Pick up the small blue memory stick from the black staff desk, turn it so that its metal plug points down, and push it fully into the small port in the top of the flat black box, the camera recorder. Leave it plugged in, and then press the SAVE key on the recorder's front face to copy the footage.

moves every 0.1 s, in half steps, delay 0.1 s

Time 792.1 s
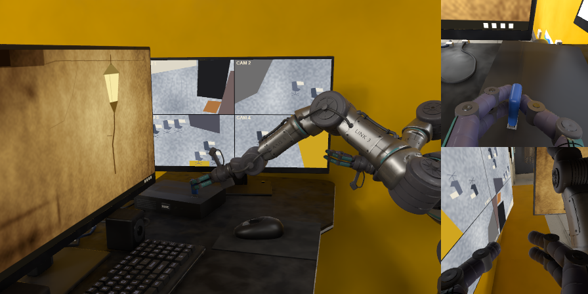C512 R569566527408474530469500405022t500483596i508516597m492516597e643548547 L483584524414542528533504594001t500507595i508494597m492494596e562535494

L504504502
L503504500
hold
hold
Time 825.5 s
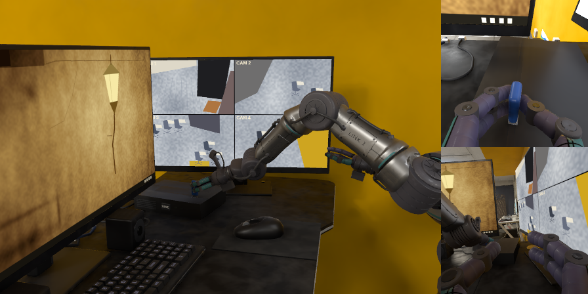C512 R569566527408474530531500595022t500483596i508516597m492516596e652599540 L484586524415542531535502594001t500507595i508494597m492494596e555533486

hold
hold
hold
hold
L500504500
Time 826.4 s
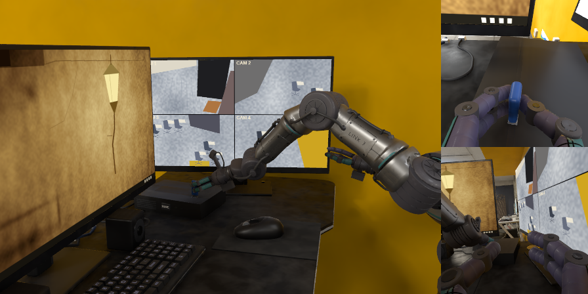C512 R569566527408474530531500595022t500483596i508516597m492516596e652599540 L484586524415542531535502594001t500507595i508494597m492494596e555532486

hold
L499512498
L499508498
L500508500
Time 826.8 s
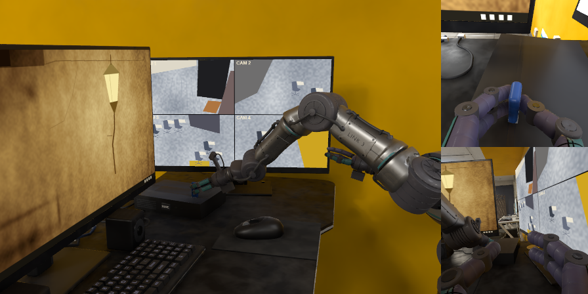C512 R569566527408474530531500595022t500483596i508516597m492516596e652599540 L483587524415542531535502593001t500507595i508494597m492494596e555533486

L500510500
L500512500
hold
L499512498
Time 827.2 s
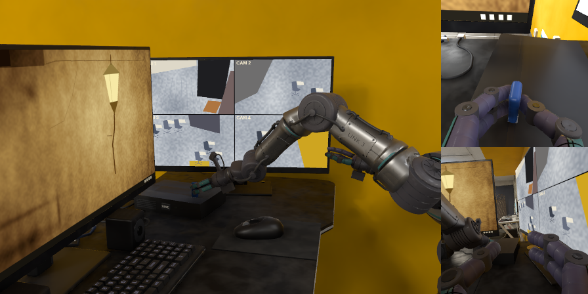C512 R570566527408474530531500595022t500483596i508516597m492516596e652599540 L484587524415542531535502594001t500507595i508494597m492494596e555533486

L499514498
hold
hold
L500502500t500485492i500514493m500513494
Lt500501500i500501500m500501500
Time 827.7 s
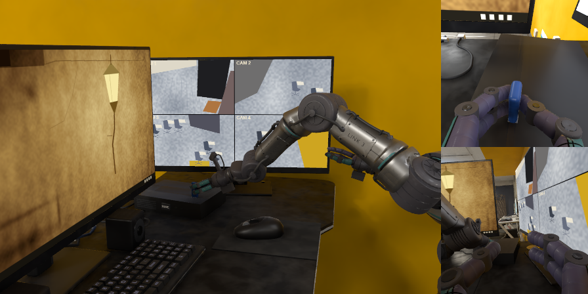C512 R570566527408474530531500595022t500483596i508516597m492516596e652599540 L483587524415542531535502593001t500507595i508494597m492494596e554533486

L499502498i500499500m500499500
L499500498
L500498500t500500499
L500492500i500499500m500499500
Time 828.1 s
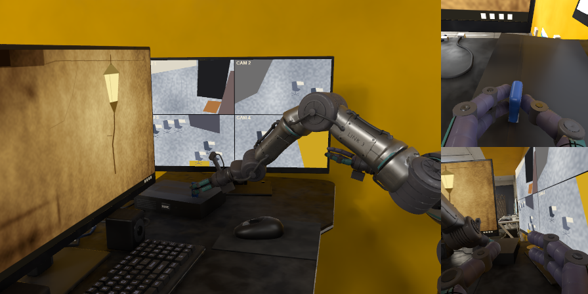C512 R569566527408474530531500595022t500483596i508516597m492516596e652599540 L483587524415543531535502593006t500509595i508492597m492492597e555533486

L502480499500502500500t500504500i500495500m500495500
L503468497501506502500t500510501i500490500m500491500
L504458492500508503500t500514501i500488499m500488500
L500452484500510503500t500514501i500487500m500488500
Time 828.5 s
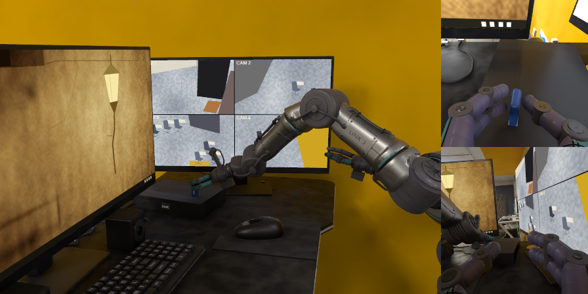C512 R569566527408474530531500595022t500483596i508516597m492516596e652599540 L484583524416542533537502593014t500513595i508488597m492488597e555530484

L490460472500510503500t500512501i500488500m500488500
L481476461500510503500t500511500i500488500m500488500
L473494455498510504500t500511500i500488500m500488500
L467508452498510504500t500512500i500488500m500488500
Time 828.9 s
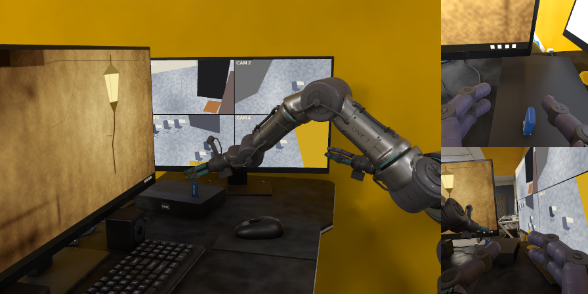C512 R569566527408474530531500595022t500483596i508516597m492516596e652599540 L482575518417541539544504590044t500529596i508474597m492474597e553525474

L463518456500510503500t500512500i500488500m500488500
L459522464500512503500t500510500i500488499m500488499
L458528475500512503500t500510499i500488499m500488499
L459532482500510503500
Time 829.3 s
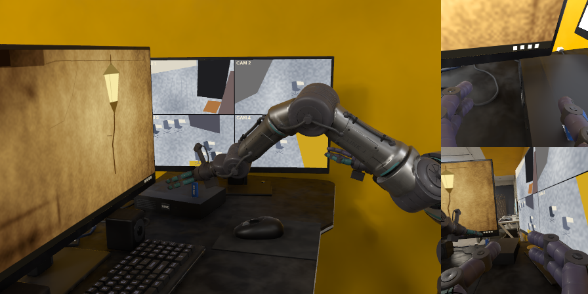C512 R569566527408474530531500595022t500483596i508516597m492516596e652599540 L474578509420539545551505586073t500544596i508459597m492459597e544530461

L460534490500510506500
L461538494498512504500t500501500
L462540498500512503500
L463540500500510503500
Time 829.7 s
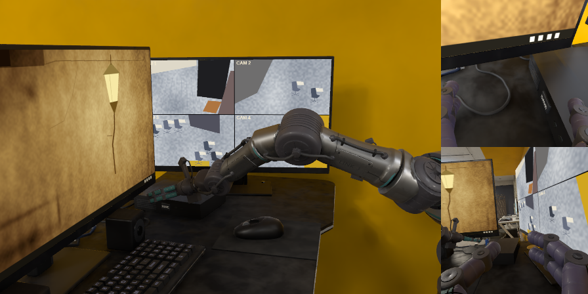C512 R569566527408474530531500595022t500483596i508516597m492516596e652599540 L465586506423537552558508581083t500550596i508451596m492451596e537542455

L467536502500510503500
L473532502500508503500
L480524501500506503500
L487516500
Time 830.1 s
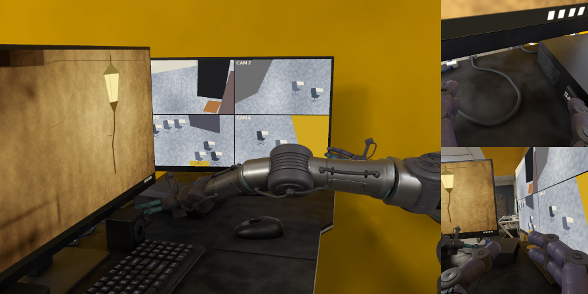C512 R569566527408474530531500595022t500483596i508516597m492516596e652599540 L458594507426536557563509577083t500550596i508450596m492451596e533559453

L493506498
hold
hold
hold
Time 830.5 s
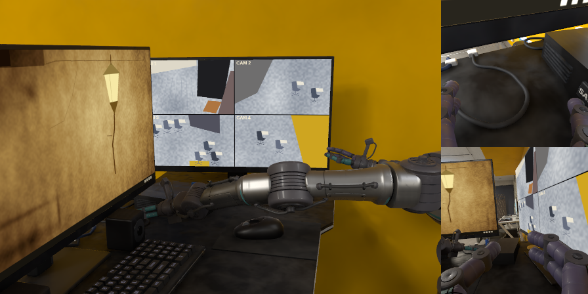C512 R569566527408474530531500595022t500483596i508516597m492516596e652599540 L456596506427536558564510576083t500550596i508450596m492451596e533564454

hold
hold
L503498503
hold
hold
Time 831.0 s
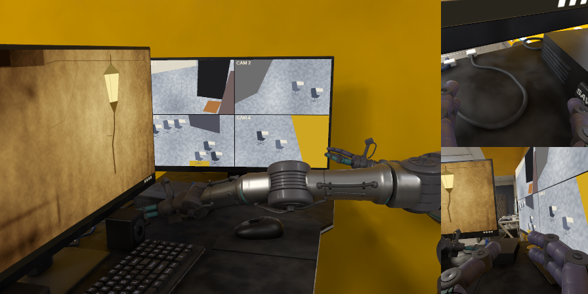C512 R569566527408474530531500595022t500483596i508516597m492516596e652599540 L456596507427536558564510576083t500550596i508450596m492451596e533564454

hold
L502500506
L503502510
L505502512
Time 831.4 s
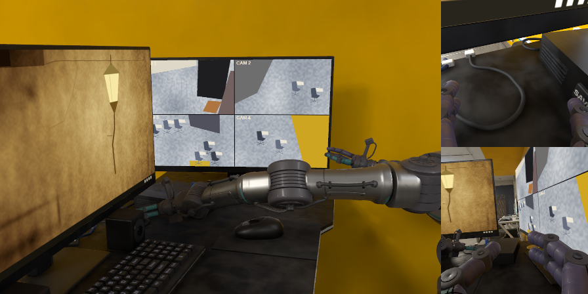C512 R569566527408474530531500595022t500483596i508516597m492516596e652599540 L456596507427536558564510576083t500550596i508450596m492451596e533564454

L505500509
L505498509
hold
Lt500503499
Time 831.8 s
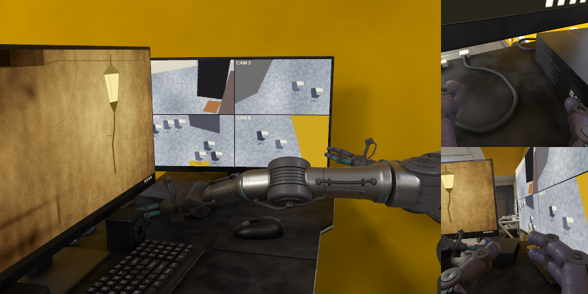C512 R569566527408474530531500595022t500483596i508516597m492516596e652599540 L457596509427536558564510576083t500547597i508450596m492451596e533563456

L501500502
L499500496
L495498488t500505498
L506490482t500506498
L522482476t500505498
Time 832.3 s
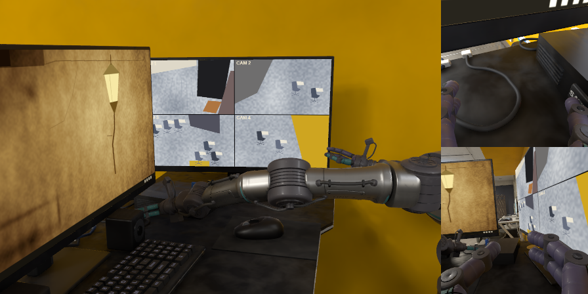C512 R569566527408474530531500595022t500483596i508516597m492516596e652599540 L457596508427536558565510576083t500550596i508450596m492451596e533563455

L531472471501500502500t500501499
L534464469t500499500
L535456473t500498501e515432469
L532452476e519436473
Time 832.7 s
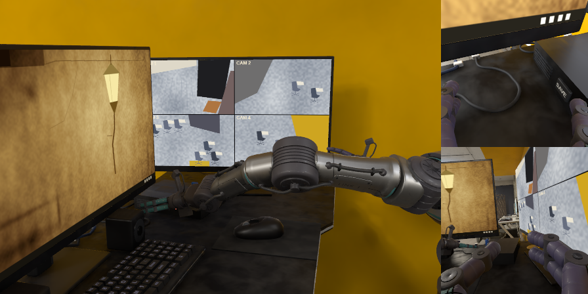C512 R569566527408474530531500595022t500483596i508516597m492516596e652599540 L464590502427535558565510576083t500551595i508450596m492451596e534552447

L523460483
L515472490
L506486495
L502494499
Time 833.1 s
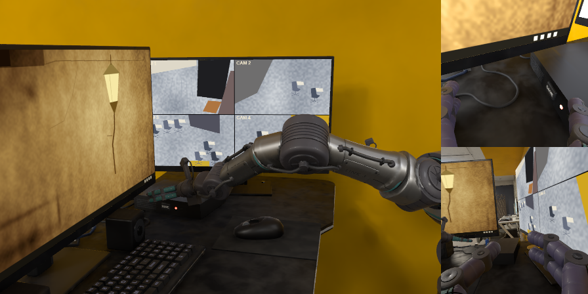C512 R569566527408474530531500595022t500483596i508516597m492516596e652599540 L468582499426535558565510576083t500550596i508450596m492451596e537542442

hold
hold
hold
hold
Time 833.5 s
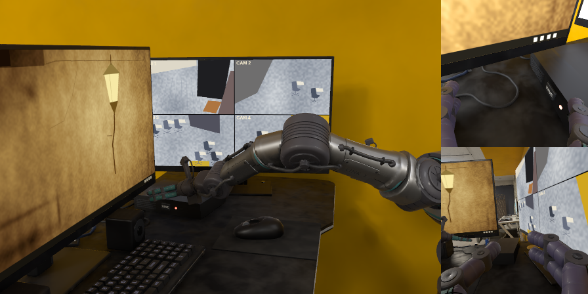C512 R569566527408474530531500595022t500483596i508516597m492516596e652599540 L468582499427535558565510576083t500550596i508450596m492451596e538541442

hold
hold
hold
hold
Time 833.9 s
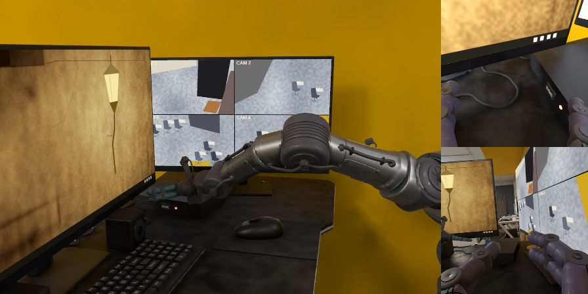C512 R569566527408474530531500595022t500483596i508516597m492516596e652599540 L468582499427535558565510576083t500550596i508450596m492451596e538541442

done
